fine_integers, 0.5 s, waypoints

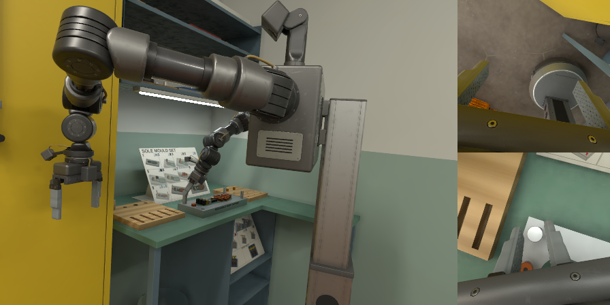R 537 -277 88, 49 12 -86, 23 -97 0, 28. L 519 362 170, 0 0 -100, 0 -100 0, 110. Base. Camera -79 934 409, 32 -94 -9, -94 -33 8
53667,-27673,8797,-29542,-3514,-7961,2794,51926,36208,16995,31398,7,13,11000,0,0,0

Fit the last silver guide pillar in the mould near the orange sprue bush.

61713,-19656,10065,-29551,-3509,-7939,2794,51920,36204,17003,31397,6,18,11000,-1,-5,-4
